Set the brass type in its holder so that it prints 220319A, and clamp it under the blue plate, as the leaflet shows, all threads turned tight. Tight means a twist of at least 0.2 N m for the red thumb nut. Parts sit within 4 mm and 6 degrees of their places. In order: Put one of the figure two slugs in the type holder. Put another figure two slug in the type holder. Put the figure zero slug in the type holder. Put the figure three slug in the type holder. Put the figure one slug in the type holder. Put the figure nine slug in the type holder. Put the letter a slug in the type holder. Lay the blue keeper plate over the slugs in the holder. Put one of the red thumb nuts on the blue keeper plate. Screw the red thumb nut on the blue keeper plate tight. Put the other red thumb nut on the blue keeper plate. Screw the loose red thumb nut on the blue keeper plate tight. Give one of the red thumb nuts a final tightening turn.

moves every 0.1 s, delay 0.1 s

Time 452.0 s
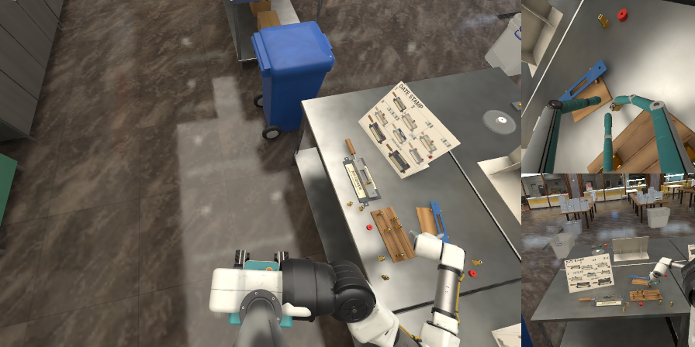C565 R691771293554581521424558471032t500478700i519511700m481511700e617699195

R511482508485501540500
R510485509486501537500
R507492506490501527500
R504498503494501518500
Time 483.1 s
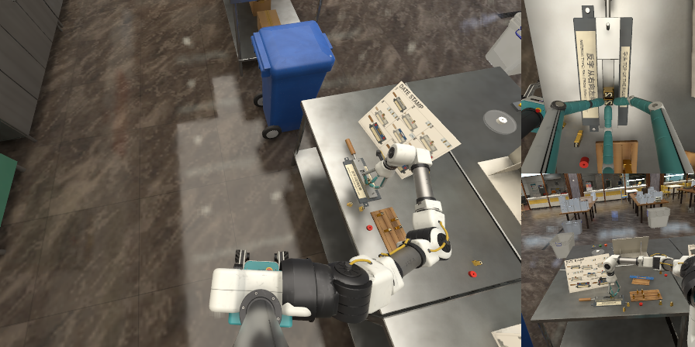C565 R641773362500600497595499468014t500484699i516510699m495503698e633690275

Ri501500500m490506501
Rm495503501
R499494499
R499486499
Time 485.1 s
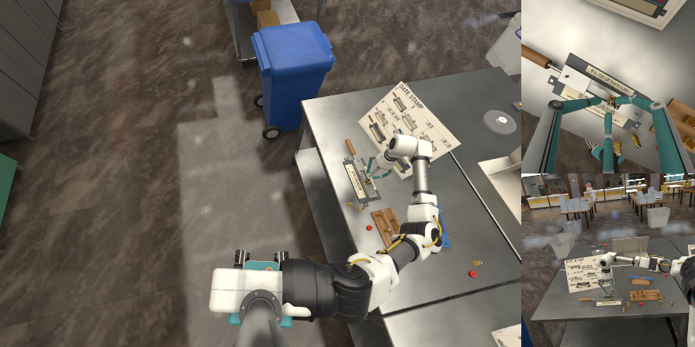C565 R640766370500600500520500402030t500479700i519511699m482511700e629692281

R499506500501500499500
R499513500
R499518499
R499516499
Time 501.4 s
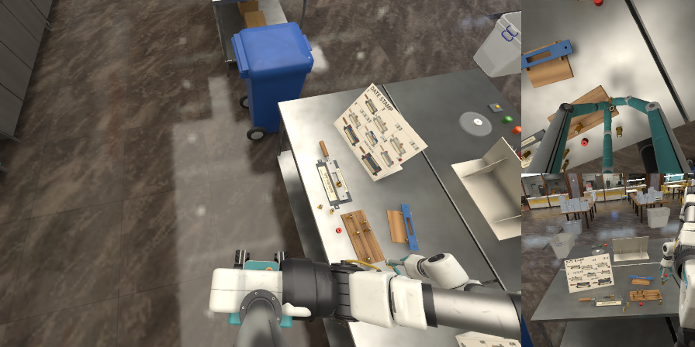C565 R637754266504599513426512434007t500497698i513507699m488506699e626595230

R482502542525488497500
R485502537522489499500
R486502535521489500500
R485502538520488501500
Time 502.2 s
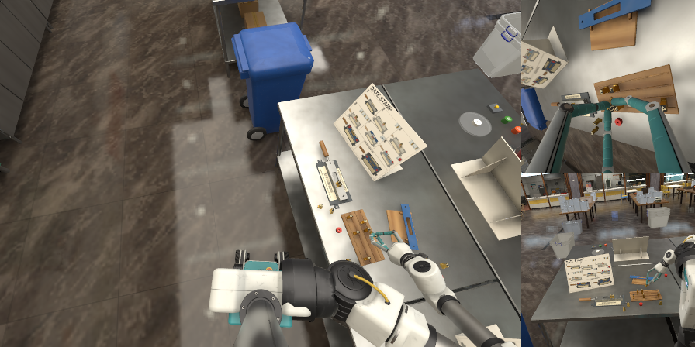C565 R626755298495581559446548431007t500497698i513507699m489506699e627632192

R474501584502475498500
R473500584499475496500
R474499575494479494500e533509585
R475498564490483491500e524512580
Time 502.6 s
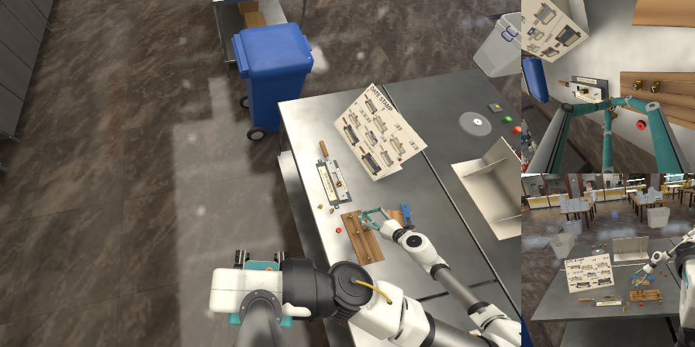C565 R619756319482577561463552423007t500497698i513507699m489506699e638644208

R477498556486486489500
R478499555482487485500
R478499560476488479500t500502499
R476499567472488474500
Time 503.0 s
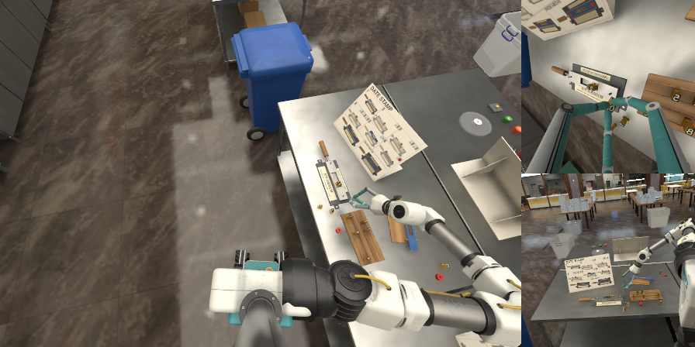C565 R610756340478586546487544411007t500497698i513507699m489506699e644649232

R475498572470489470500
R474499573470489469500
R474507564474489473500
R476519551480490478500
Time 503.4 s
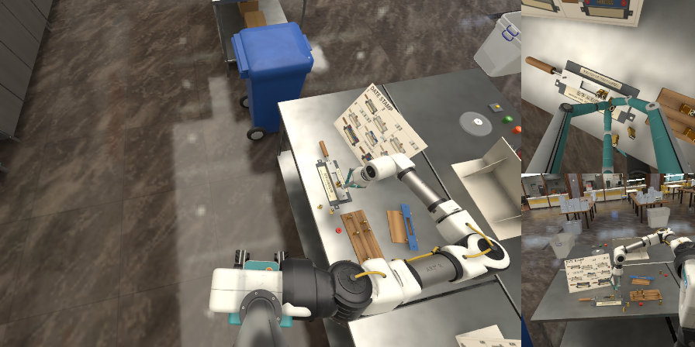C565 R605758359499599516508516402007t500497698i513507699m489506699e641664269

R483525531487493485500
R490526515
R496518504497498496500m512498496
Ri488496496
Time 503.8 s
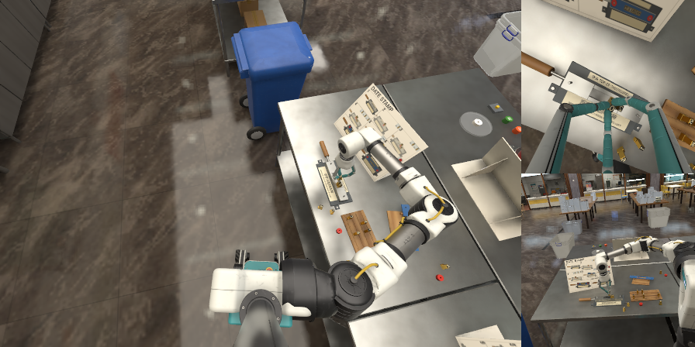C565 R601764370517599499517496402007t500497698i513507699m489506699e629672295

hold
R499500499
hold
hold
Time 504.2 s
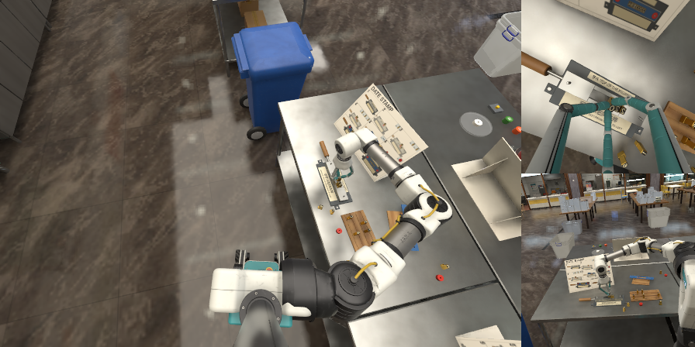C565 R601768371519598497518494402007t500497698i513507699m489506699e628673296

Rm512497496
hold
R499498498
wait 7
R498499498500499500500
R497500496500498500500
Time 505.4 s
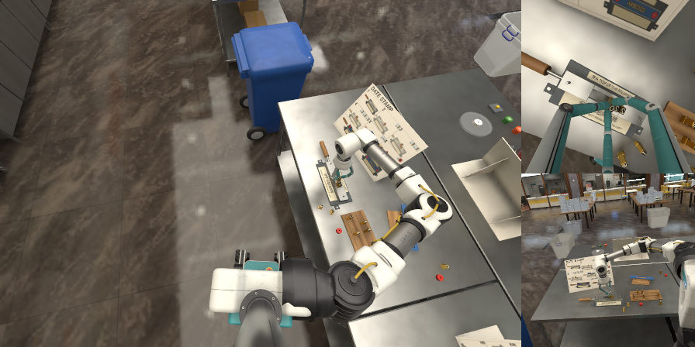C565 R601768371519598497518494402007t500497698i513507699m489506699e628673296

R496502495500497499500
R496502494501496499500
R496503495
R497503496
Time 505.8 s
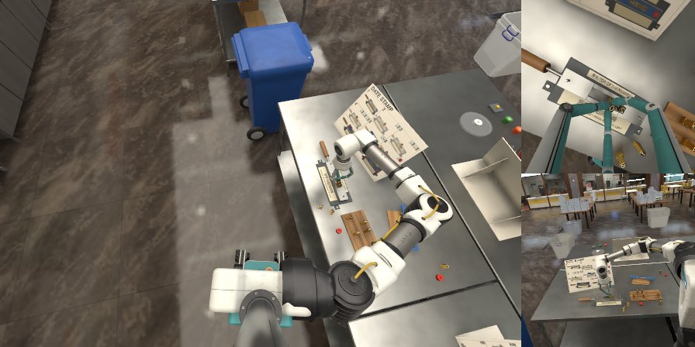C565 R600768370519598498521494402007t500497698i513507699m489506699e628673296

R498502498500499500500
R498501498499500502500
R501500499498500507500
R504500500497500512500
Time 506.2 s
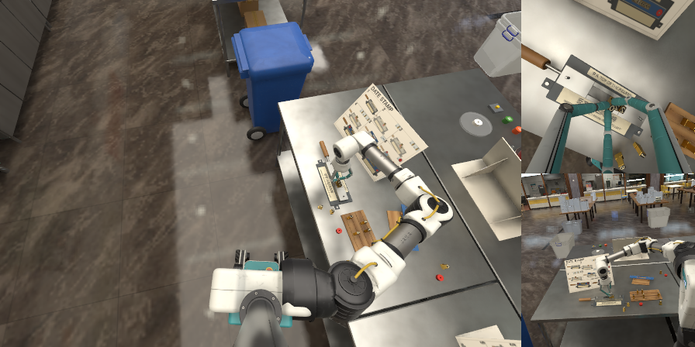C565 R600770369519598498522494403007t500497698i513507699m489506699e628674295

R507501499497500514500i488497496
R507502499498500512500
R505503498499500508500
R502504498
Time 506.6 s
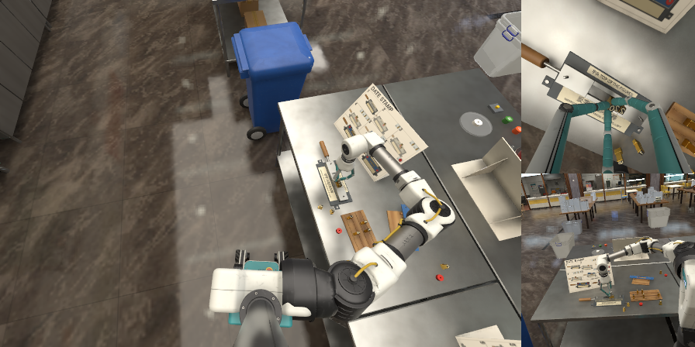C565 R601771369506600495523494403007t500497698i513507699m489506699e630674293

R500506498t500502500
hold
hold
Rt500502499
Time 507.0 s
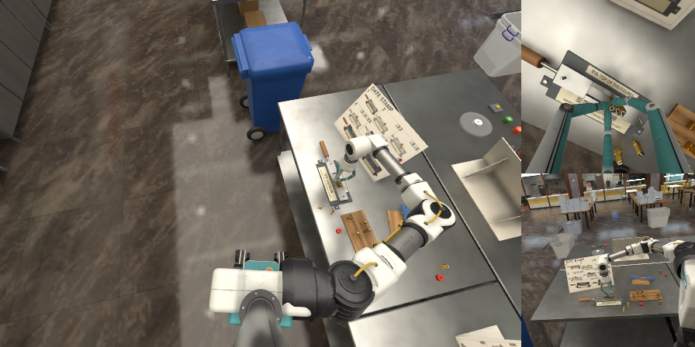C565 R601772369503600495523494403007t500497698i513507699m489506699e630675292

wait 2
R499500499t500501500i493498498m507498498
Rt500500501i499500500m501500500
Rt500499500i501501500m499501500
Rt500498500i501501500m499501500
Ri501501500m498501500
Rt500497500i502501500m498502500
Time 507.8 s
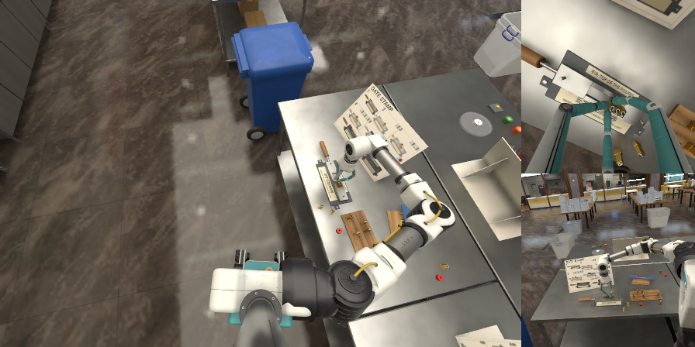C565 R601773369503600495523494403011t500495699i515507699m487506699e630675292

Rt500488500i506504500m493504500
Rt500487500m494504500
Rt500490501i503503500m497502501
Ri499500500m501500501
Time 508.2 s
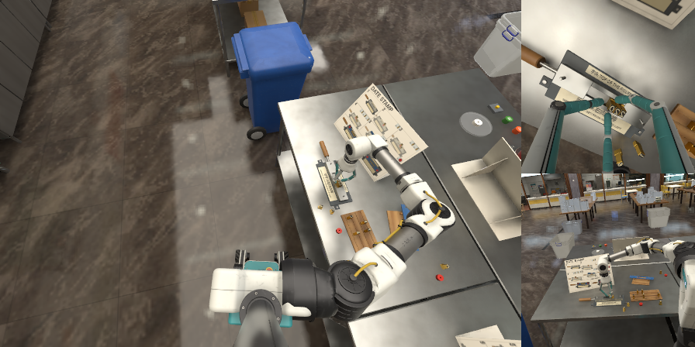C565 R601773369503600495523494403029t500482699i520511700m481511699e630675292

Ri497499500
Rt500499500m501500500
hold
hold
R499488499t500498500i502501500m499501500
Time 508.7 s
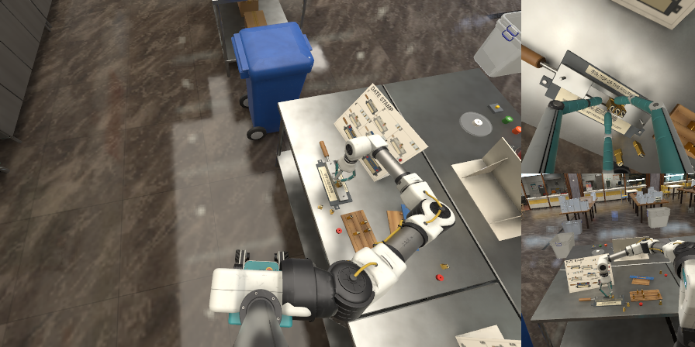C565 R601773369503600495523494403028t500480700i518510699m482510700e630675292

R501478497
R510466488501498497500
R521462476501497493500
R535470461501495485500
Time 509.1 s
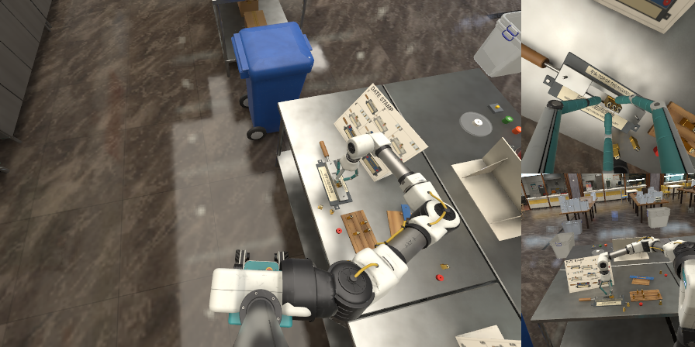C565 R602768368503600495524495403032t500478700i519511700m481511700e631673290

R545482450500494478500
R550493443497493472500
R553499442493492468500
R554500443489492467500
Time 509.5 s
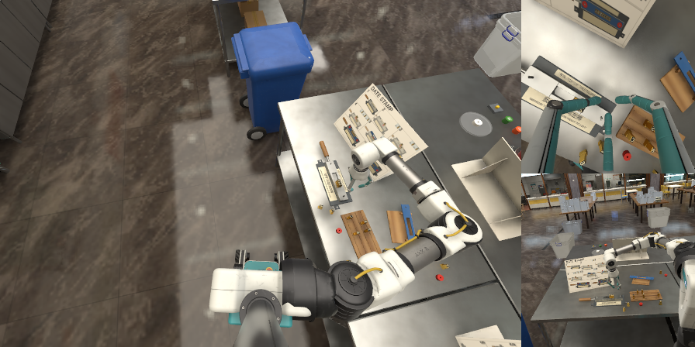C565 R618761353527596496528488405032t500478700i520511700m481511700e638667280

R556501443485493469500
R557500443482494476500
R559500443480495483500
R560499443480495492500
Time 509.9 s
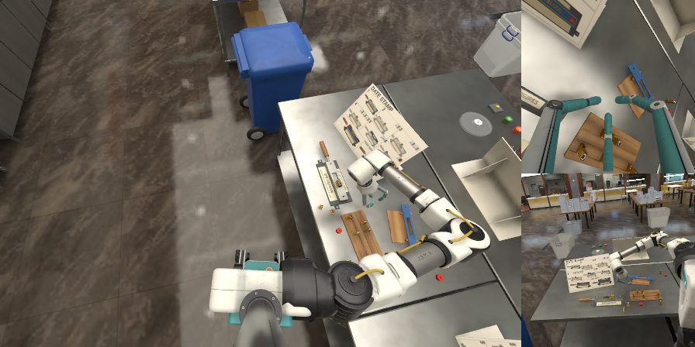C565 R638761334555582486529465411032t500478700i520511700m481511700e640666275

R561499442480496499500
R562498442482496504500
R563498441483496508500
R563498441486496512500
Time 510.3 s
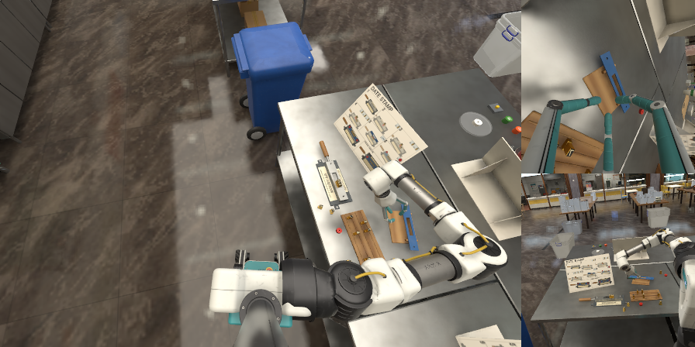C565 R655761318558577473531448420032t500478700i520511700m481511700e643663264

R564497440490495517500
R565496440497495523500
R566495438504494528500
R567495437511493531500e495473425
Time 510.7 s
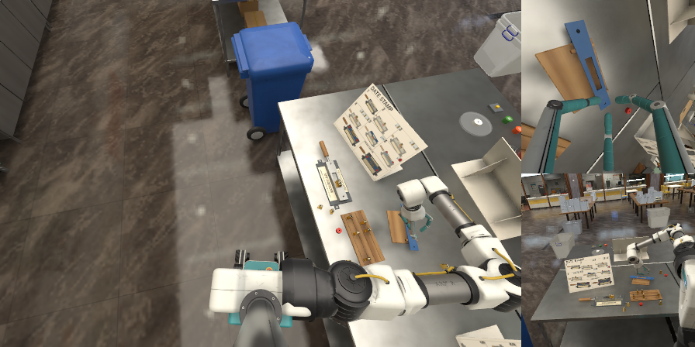C565 R674761299547581465544445429032t500478700i520511700m481511700e646656246

R568494436517493531500e492481432
R568494437521493529500e490493441
R567496437522493525500
R560504443520493519500
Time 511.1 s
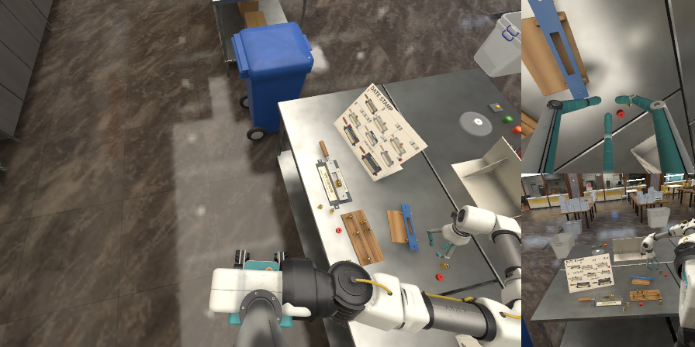C565 R695761279514597482564477427032t500478700i520511700m481511700e643648225

R550512452516494513500
R534516469511495506500
R518517484506497502500
R506512494
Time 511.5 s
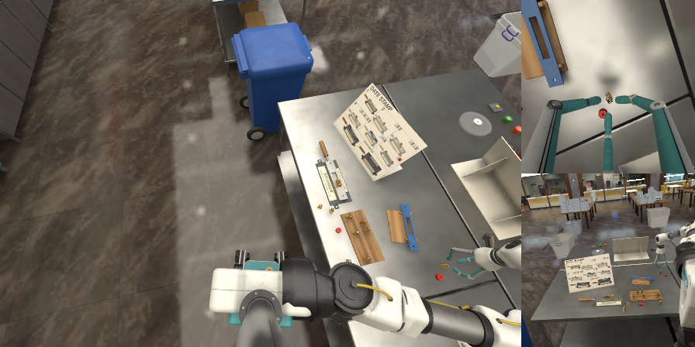C565 R709765266500600499570499429032t500478700i520511700m481511700e641652220

hold
hold
hold
hold
R497504500500499500500t500501500i499500500
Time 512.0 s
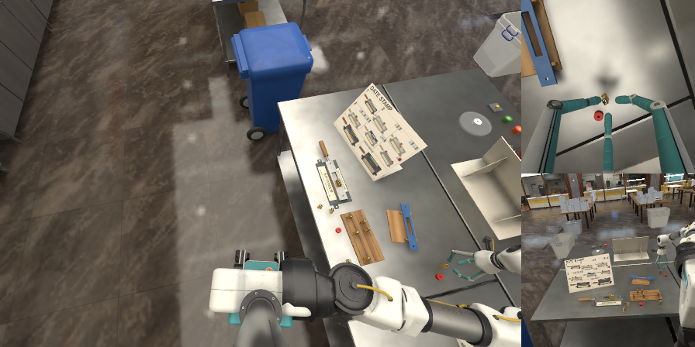C565 R711768265500600500571500430032t500478700i520511700m481511700e642653221

R497510501500498500500
R497517501500497500500
R498520501499497500500
R498518501
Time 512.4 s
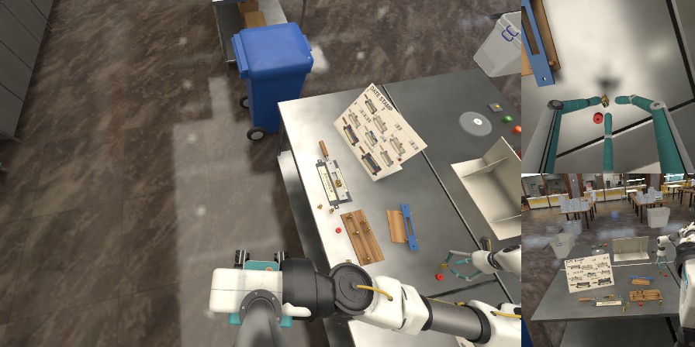C565 R711772265500600500573500431031t500479700i519511700m481511700e642654222

R497513500
R497507499
hold
hold
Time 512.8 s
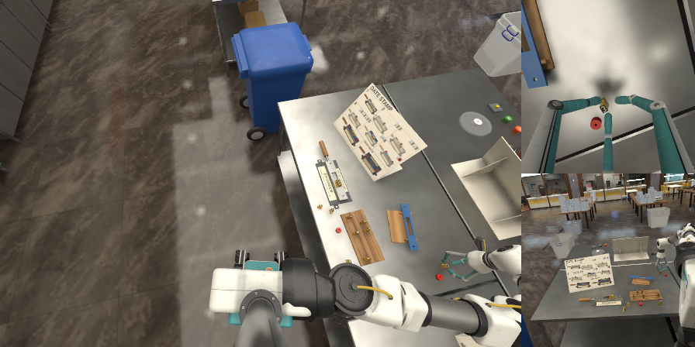C565 R711777265500600499573499432031t500479700i519511700m481511700e643656226

Rt500503500i498498500m503498500
Rt500505500i496497500m505497500
Rt500505500i496497500m505497500
Rt500505500i496498500m505497500
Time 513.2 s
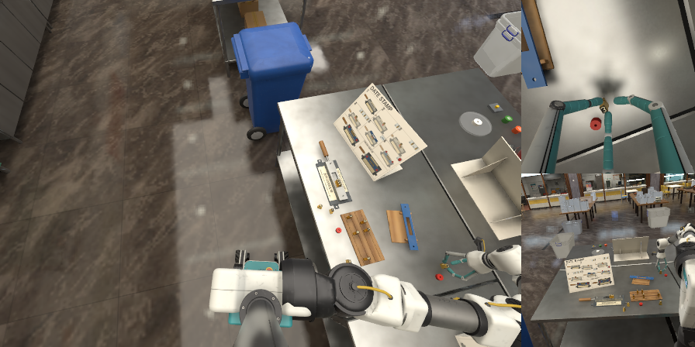C565 R711777265500600499574499432023t500483700i516509700m485509700e643656226

Rt500505500i496498500m505497500
Rt500501500i496498500m501499499
Ri496498500
Ri496498500
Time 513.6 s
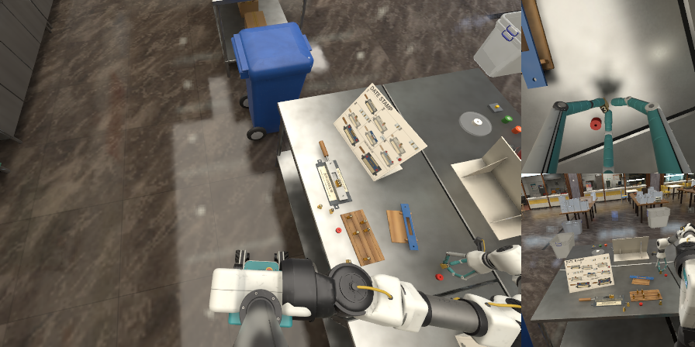C565 R711777265500600499574499432016t500486700i512507699m487508701e643656226

Ri496498500
Ri496497500
Ri496497500
Ri496497500
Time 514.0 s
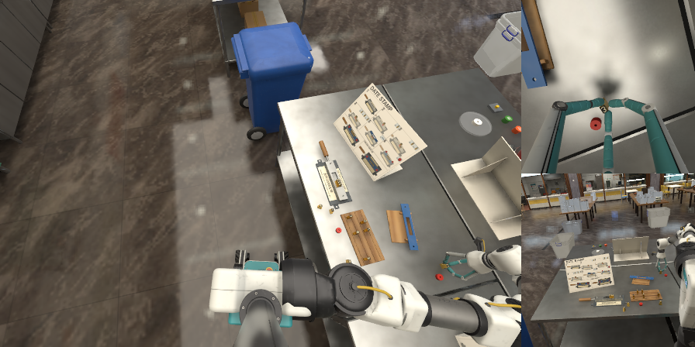C565 R711777265500600499574499432013t500485700i507504700m486508700e643656226

Rt500504499i497499499m504497499
Rt500508497i493497496m509494496
Rt500509497i492496496m511493496
Rt500509497
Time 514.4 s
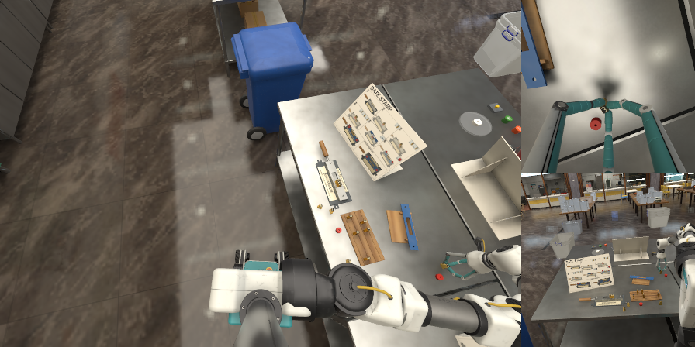C565 R711777265500600499574499432007t500487699i501501698m488508699e643656226

R496497500t500507498i496497498m508493497
Rt500505499i498498499m506493498
hold
hold
Rt500506498i497499499
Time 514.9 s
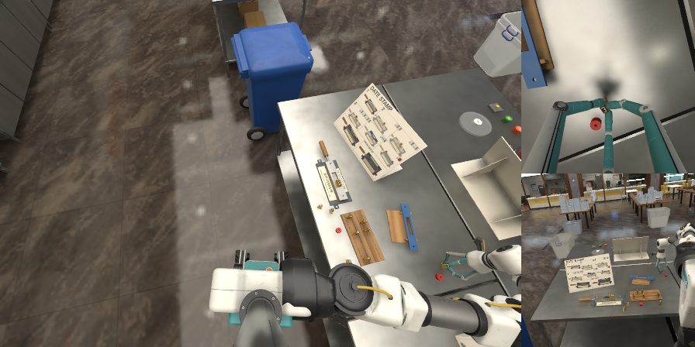C565 R711777265500600499573499432007t500487699i502501698m488508699e643656226

hold
R494497500
hold
R494497500
hold
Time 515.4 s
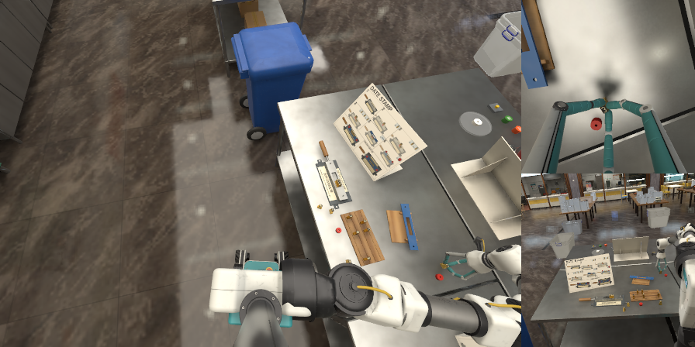C565 R711777266500600499574499432007t500487699i501501698m488508700e643656226

hold
hold
R496486500
R494474502500499500500
